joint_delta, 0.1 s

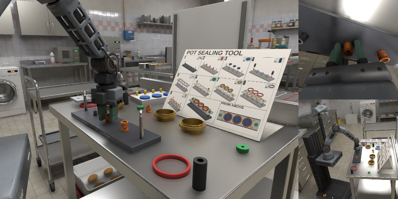R joints -31 28 111 0 41 -12, 425 216 41, 0 -1 -100, 68 -73 0, 33. Torso joints 519. Base. Camera 258 -461 273, 42 87 -24, 90 -44 -1

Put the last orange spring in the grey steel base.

R499501500500500501505
